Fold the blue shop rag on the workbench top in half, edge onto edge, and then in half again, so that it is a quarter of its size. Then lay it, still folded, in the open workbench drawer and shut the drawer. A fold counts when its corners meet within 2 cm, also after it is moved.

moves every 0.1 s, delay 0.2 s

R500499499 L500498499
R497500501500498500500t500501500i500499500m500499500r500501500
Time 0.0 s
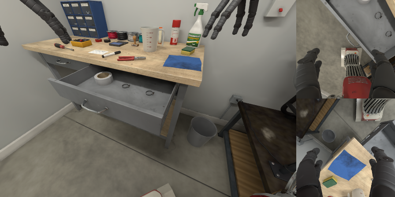C541 R567515356500600500407500463126t518426647i518574647m482574647r482426647e612493299 L422515326500600500593500537126t518574647i518426647m482426647r482574647e404477248

R492502505500494500500t500507502i500490503m500490503r500510503e495504508
R489504507500492500500t500501500i500499500m500499500r500501500e493505511
R488505508500492500500t500503499i500497499m500497499r500503499
R488504507500492500500t500502499i500499498m500499498r500501498
R488504507500491500500t500504499
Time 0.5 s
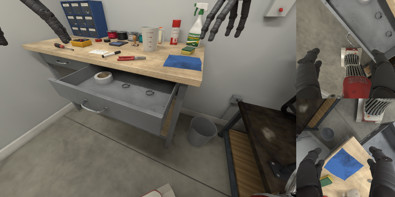C541 R562517359500600500411500454124t518429647i518569648m482569648r482431648e609494302 L422515325500600500593500537126t518574647i518426647m482426647r482574647e404477248

R488505508501491500500t500504500i500496500m500496500r500504500
R488504508501492500500t500504500i500495500m500495500r500505500
R489504507500492500500t500503500i500495500m500495500r500505500
R489504507500492501500t500503500i500495500m500495500r500505500
R488505508500492501500t500503500i500495500m500495500r500505500
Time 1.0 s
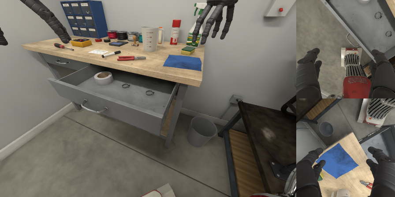C541 R556520363500600500420500440111t518436647i518563647m482563647r482437647e604494306 L422514325500600500593500537126t518574647i518426647m482426647r482574647e404477248

R488505508500492500500t500503500i500495500m500495500r500505500 L501499499
R488504507501492500500t500503500i500495500m500495500r500505500
R489504507501492500500t500503500i500496500m500496500r500504500
R490505507500492500500t500506500i500495500m500495500r500505500
R489505507500492500500t500504500i500495500m500495500r500505500
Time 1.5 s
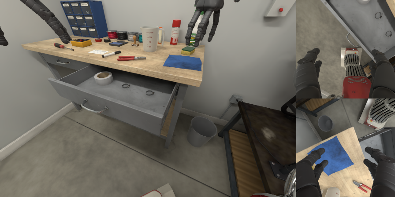C541 R549523367500600500429500429100t518440647i518556647m482556647r482444647e600494309 L422515325500600500593500537126t518574647i518426647m482426647r482574647e404477248

R488505507500493500500t500506500i500495500m500495500r500505500
R489505507500493500500t500503500i500495500m500495500r500505500
R488506508500492500500t500506500i500495500m500495500r500505500
R488506508501492501500t500503500i500495500m500495500r500505500
R488506508501493500500t500505500i500495500m500495500r500505500
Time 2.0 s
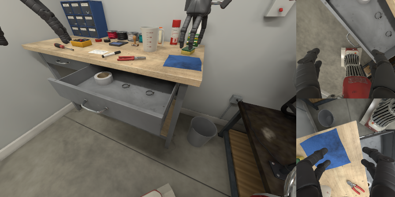C541 R542527372500600499442500419085t518448647i518549647m482549647r482451647e593495314 L422515325500600500593500537126t518574647i518426647m482426647r482574647e404477248

R488506507500493500500i500495500m500495500r500505500
R488506507500493500500t500506500i500495500m500495500r500505500
R488506508500493500500t500503500i500495500m500495500r500505500
R488507508500493500500t500506500i500495500m500495500r500505500e488500505
R489507507501493500500t500504500i500495500m500495500r500505500
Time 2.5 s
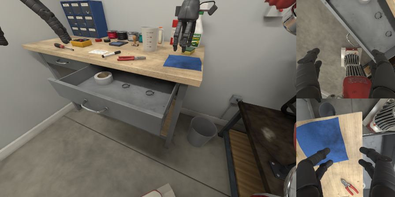C541 R535531377500600499454500411070t518455647i518542647m482542647r482458647e586496318 L422515325500600500593500537126t518574647i518426647m482426647r482574647e404477248

R489506507501493501500t500505500i500495500m500495500r500505500
R488507508500493501500t500505500i500495500m500495500r500505500
R488507508500494500500t500505500i500495500m500495500r500505500
R488506507500493500500t500505500i500496500m500496500r500504500
R492503504500495500500t500505500
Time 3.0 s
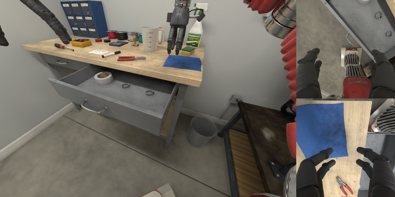C541 R529536382500600500465500406056t518463647i518535647m482535647r482465647e580498321 L422515326500600500593500537126t518574647i518426647m482426647r482574647e404477248

R497501501t500506499i500491499m500491499r500509499
R500499500t500512498i500482496m500482496r500518496
R501498499501500500500t500502500i500498500m500498500r500502500
Rt500497501i500506501m500506501r500494501
hold
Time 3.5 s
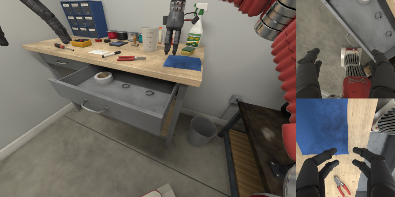C541 R526538383500600500470500405032t518474645i518522645m482522645r482478645e577498322 L422515326500600500593500537126t518574647i518426647m482426647r482574647e404477248

hold
R500499499t500501500i500500501m500500501r500500501
R500502500t500502500i500497500m500497500r500503500
R500506500t500508499i500489498m500489498r500511498
R499508500t500503500i500498500m500498500r500502500
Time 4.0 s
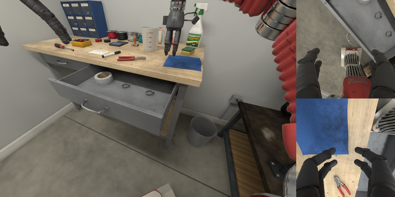C541 R526538383500600500470500405046t518469647i518531647m482531647r482469647e578498322 L422515326500600500593500537126t518574647i518426647m482426647r482574647e404477248

R499508499t500504499i500495499m500495499r500505499
R500507499t500511497i500484496m500484496r500516496
R500507499t500503500i500498500m500498500r500502500
R500508500t500499501i500500501m500500501r500500501
R499508500t500504499i500495499m500495499r500505499
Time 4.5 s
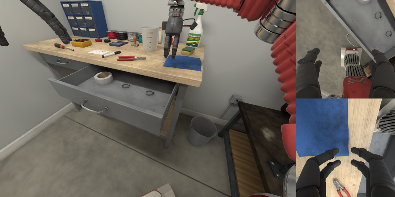C541 R526543383500600500470500405022t518479645i518517644m482517644r482483644e579500323 L422515326500600500593500537126t518574647i518426647m482426647r482574647e404477248

R499507499t500500501i500501501m500501501r500499501
R500508499t500503501i500500501m500500501r500500501
R500510500t500505499i500492498m500492498r500508498
R500512500t500500501i500501501m500501501r500499501
R500508499t500500501
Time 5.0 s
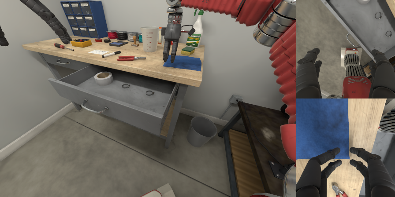C541 R525549384500600500470500405020t518481646i518517646m482517646r482483646e580503324 L422515326500600500593500537126t518574647i518426647m482426647r482574647e404477248

Rt500498501
hold
hold
hold
hold
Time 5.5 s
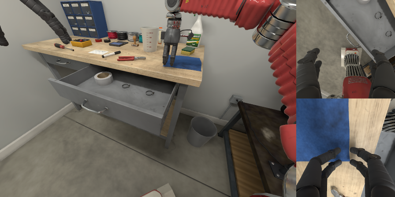C541 R525552384500600500470500405022t518481647i518519647m482519647r482481647e581504324 L422515326500600500593500537126t518574647i518426647m482426647r482574647e404477248

R501497499
R501496499
hold
hold
hold
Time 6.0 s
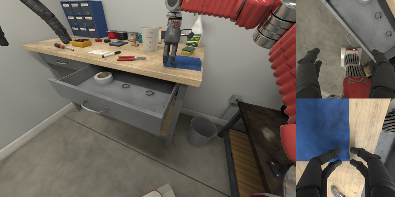C541 R526551384500600500470500405022t518481647i518519647m482519647r482481647e581504324 L422515326500600500593500537126t518574647i518426647m482426647r482574647e404477248

R500502499
R500507499
R500509499
R500507499
R500504499
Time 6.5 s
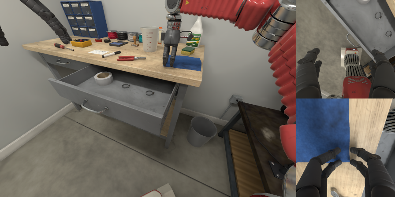C541 R525554384500600500470500405022t518481647i518519647m482519647r482481647e581505324 L422515326500600500593500537126t518574647i518426647m482426647r482574647e404477248

R500504499
hold
Ri500501500
Rm500501500
hold
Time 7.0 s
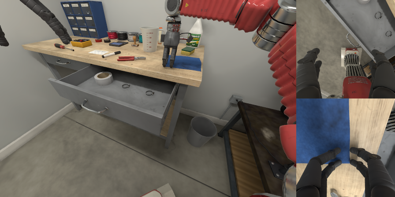C541 R525554384500600501470501405022t518481646i518519647m482519647r482481646e582505324 L422515326500600500593500537126t518574647i518426647m482426647r482574647e404477248

R500504499
Rr500499500
Rr500499501
hold
R500504499500500499500r500498501
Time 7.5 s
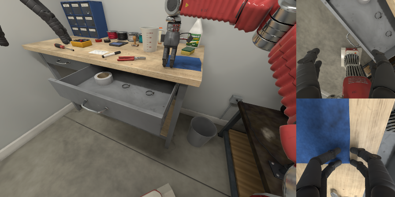C541 R525554384500600501470501405022t518481646i518519646m482519646r482481646e582505324 L422515326500600500593500537126t518574647i518426647m482426647r482574647e404477248

Rt500503500i500498500m500497500r500502500
Rt500504500i500496500m500496500r500504500
Rt500505500
R501503500i500496500m500496500
Rt500505498i500493498m500493498r500506498
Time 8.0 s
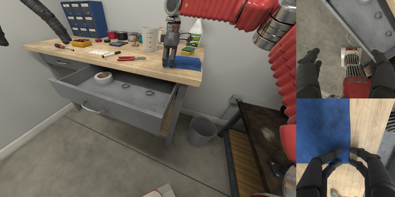C541 R525554384500600501470502405017t518484646i518517646m482517646r482483646e582505324 L422515326500600500593500537126t518574647i518426647m482426647r482574647e404477248

Rt500515493i500478490m500478490r500521490
R500503499t500523488i500468482m500468482r500532482
R500502499t500516492i500476487m500476487r500524488
R500502498t500512495i500481491m500481491r500518492
Rt500510496i500485493m500485493r500515494
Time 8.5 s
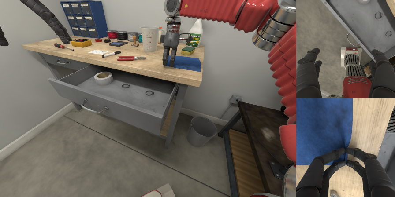C541 R525555384501600501470501405000t518492643i518507643m482507643r482493643e581505324 L422515326500600500593500537126t518574647i518426647m482426647r482574647e404477248

R500503499t500508497i500488494m500487494r500512495
Rt500506498i500491496m500490496r500509496
R501504499t500513494i500481490m500480490r500519490
Rt500522487i500469479m500468479r500531480
Rt500523487i500468478m500467478r500532479
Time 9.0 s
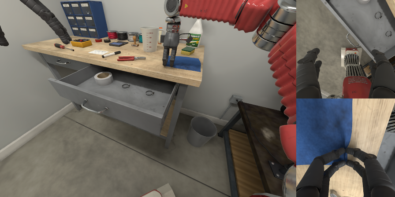C541 R525555384501600501470502405000t518492644i518507644m482508644r482492643e582505324 L422515326500600500593500537126t518574647i518426647m482426647r482574647e404477248

hold
Rt500523487i500467478r500532479
hold
hold
R496498495m500467478
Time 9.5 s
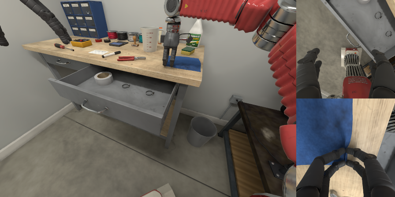C541 R525555384501600501470502405000t518493644i518507644m482507644r482493643e582505324 L422515326500600500593500537126t518574647i518426647m482426647r482574647e404477248

R490492491499499501500
R486491488t500523486
R484493486499499501500r500533478
R483495485499498500500
R483497485500498500500
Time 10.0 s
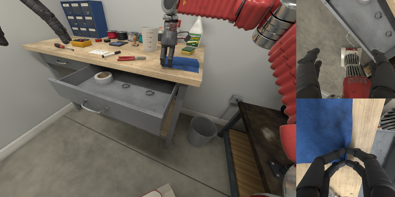C541 R521553380500600500471500404000t518493644i518507644m482507644r482493643e581504324 L422515325500600500593500537126t518574647i518426647m482426647r482574647e404477248

R485497487500498500500
R489497489
R493498493
hold
hold
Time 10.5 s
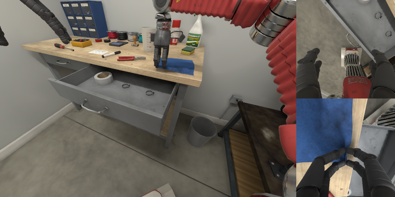C541 R513552373500600500474500404000t518493644i518507644m482507644r482493643e578502324 L422515326500600500593500537126t518574647i518426647m482426647r482574647e404477248

hold
hold
R502490505501499501500
R504482511502499501500
R506479518503499500500
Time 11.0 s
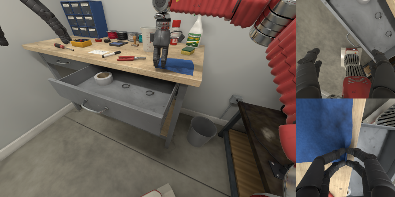C541 R513552373500600500474500403000t518493644i518507644m482507644r482493643e578502324 L422515326500600500593500537126t518574647i518426647m482426647r482574647e404477248

R507480523504499500500
R507483526505499501500
R508488528505500501500
R508495529504500501500
R508501530504500500500
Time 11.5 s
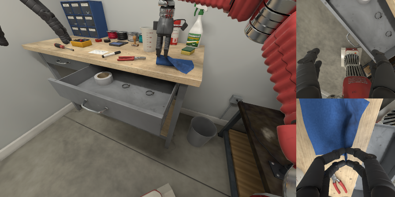C541 R516542386498600506475506403000t518493644i518507644m482507644r482493643e573500324 L422515326500600500593500537126t518574647i518426647m482426647r482574647e404477248

R508506529505500500500
R508510526504500501500
R507510521504500501500
R505509517
R503503509502500500500
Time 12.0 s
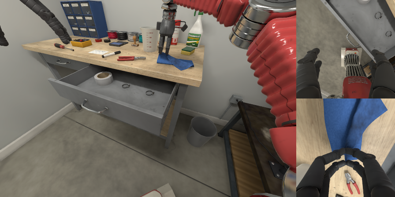C541 R520546403497599514475512404000t518495643i518504643m482507644r482493643e566505328 L422515325500600500593500537126t518574647i518426647m482426647r482574647e404477248

hold
hold
hold
R500499499
R500500500
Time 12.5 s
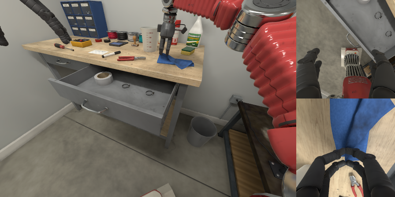C541 R521547405497599515475514404000t518495643i518504643m482507644r482493643e565506328 L422515325500600500593500537126t518574647i518426647m482426647r482574647e404477248

R502503505
R503508510501500500500
R503510511
R503508508501500500500i500470480r500532479
R502503504t500513493i500479488m500476486r500524487
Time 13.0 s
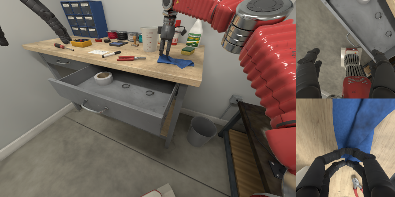C541 R522550409497599516475515404000t518495643i518504643m482507644r482493643e564508329 L422515326500600500593500537126t518574647i518426647m482426647r482574647e404477248

Rt500498500i500498499m500495498r500504498
R500499499t500488503i500513503m500510502r500490503
Rt500487503i500514504m500512503r500487503
Ri500513503m500513503r500487503
Rm500506501r500494501
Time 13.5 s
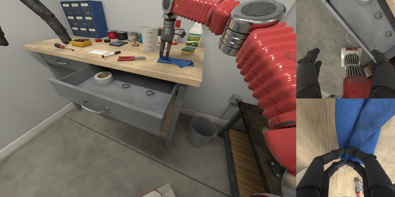C541 R522552410497599517475515404005t518488645i518509644m482511645r482489645e562510330 L422515325500600500593500537126t518574647i518426647m482426647r482574647e404477248

hold
R501498501
R503495508
R504492515
R503486510500501500500
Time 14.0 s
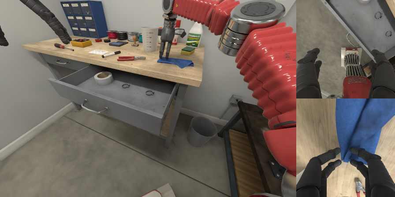C541 R523552411497599517475515404022t518481646i518519646m482519646r482480646e562510330 L422515326500600500593500537126t518574647i518426647m482426647r482574647e404477248

R503481502500502500500
R504477498500502500500
R504481496500503500500
R503490492499505500500
R507495489499506500500
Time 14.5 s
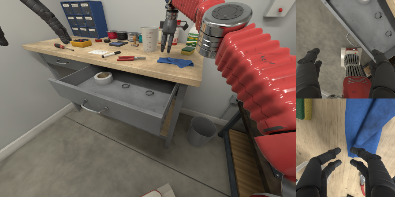C541 R525543414497599516472515405022t518481646i518519646m482519646r482481646e545510329 L422515325500600500593500537126t518574647i518426647m482426647r482574647e404477248

R508496487499506501500
R505496487498506501500
R504496488498506500500
R506497488498506500500
R511495480498510501500e528489494
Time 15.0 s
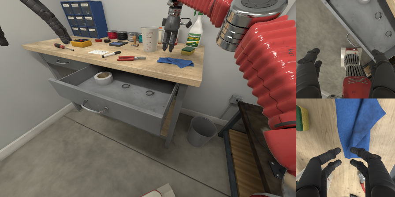C541 R527541409498599514462512408022t518481646i518519646m482519646r482481646e559506328 L422515326500600500593500537126t518574647i518426647m482426647r482574647e404477248

R515493469496516501500
R519492462495520501500
R520492461495521501500
R519493463495519501500
R516493467495517501500
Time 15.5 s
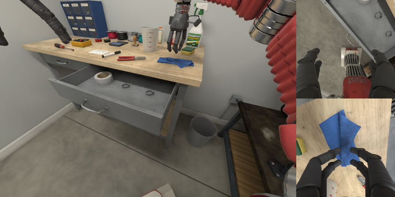C541 R536538392500600507435506424022t518481646i518519646m482519646r482481646e581500322 L422515325500600500593500537126t518574647i518426647m482426647r482574647e404477248

R514493472495515501500
R512494476496513500500
R508496485497508500500
R503498494
hold
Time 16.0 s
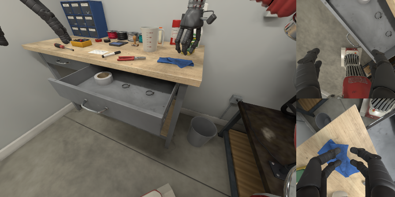C541 R543536378500600501418500443022t518481646i518519646m482519646r482481646e593499317 L422515325500600500593500537126t518574647i518426647m482426647r482574647e404477248

hold
R499500499500490500500
R498503499500480500500
R498505499500473500500
R497506499500470500500e501503501
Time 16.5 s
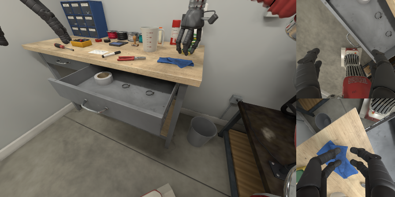C541 R543537378500600500424500435022t518481646i518519646m482519646r482481646e593499317 L422515325500600500593500537126t518574647i518426647m482426647r482574647e404477248

R497506499500469500500
R496505499500469500500
R497505499500469500500
R497506499500469500500
R497506498500469501500
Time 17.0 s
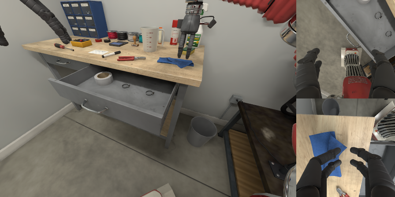C541 R541541378500600500477500403022t518481646i518519646m482519646r482481646e593503318 L422515326500600500593500537126t518574647i518426647m482426647r482574647e404477248

R497506498500469501500
R497509499500470500500
R496512499500472500500e501504501
R496513499501478500500
R498512499501485500500
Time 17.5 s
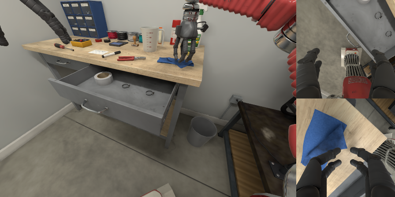C541 R539546378500600499530499405022t518481646i518519646m482519646r482481646e594506320 L422515326500600500593500537126t518574647i518426647m482426647r482574647e404477248

R499507498500493500500
R500501499
hold
R500499499500500500500
hold
hold
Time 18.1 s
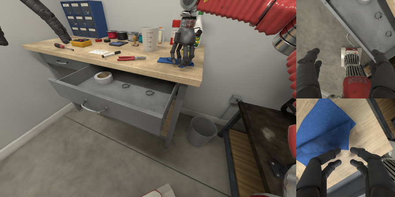C541 R538550378500600500547500412022t518481646i518519646m482519646r482481646e595508320 L422515325500600500593500537126t518574647i518426647m482426647r482574647e404477248

hold
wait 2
R500501499
R500505500
R500507500
R500508500
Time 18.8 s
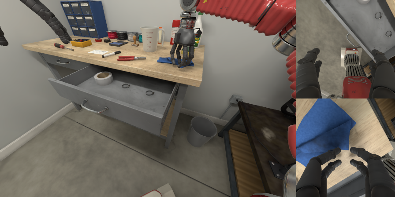C541 R538552378500600500547500412022t518481646i518519646m482519646r482481646e595508320 L422515325500600500593500537126t518574647i518426647m482426647r482574647e404477248

R501507499
R501505499
hold
hold
Rt500500501m500500501
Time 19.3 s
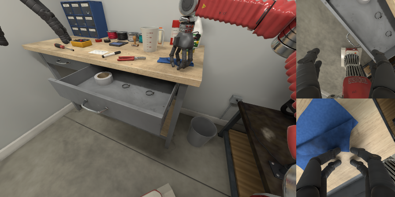C541 R538554378500600501547501412022t518481646i518519646m482519646r482480646e595509321 L422515326500600500593500537126t518574647i518426647m482426647r482574647e404477248

Rr500501501
R501503499i500500501
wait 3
Rr500501500
hold
R501503499500500501500t500504500i500496500m500496500r500505500
Rt500503499i500495499m500496499r500505499
R501503500t500513495i500482493m500482493r500518493
Rt500522490i500468484m500469484r500531484
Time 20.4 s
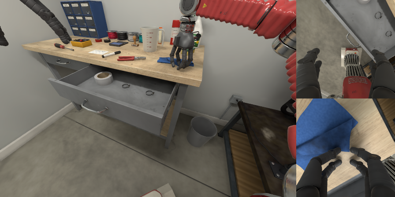C541 R538554378499600501547501412020t518483647i518518647m482518647r482483647e596509321 L422515326500600500593500537126t518574647i518426647m482426647r482574647e404477248

Rt500522490i500469483m500470483r500530483
R501500499t500515493i500478488m500479489r500521488
R501501499t500512495i500482491m500483492r500517491
R501502499t500509497i500486494m500487495r500513495
R501503499t500507498i500489496m500490496r500510496
